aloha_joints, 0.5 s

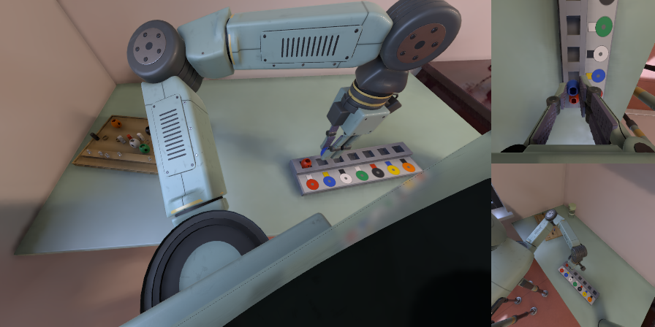R joints 3 112 67 120 59 97 -22, 353 -342 94, 0 0 -100, -96 29 0, 20. Torso joints 603. Base. Head -27 57. Camera 218 -32 428, 48 -24 -84, -45 -89 0
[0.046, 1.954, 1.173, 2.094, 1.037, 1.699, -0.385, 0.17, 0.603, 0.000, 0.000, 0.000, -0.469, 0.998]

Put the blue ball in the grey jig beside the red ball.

[0.060, 1.935, 1.188, 2.104, 1.061, 1.688, -0.414, 0.14, 0.602, 0.000, 0.000, 0.000, -0.469, 0.999]
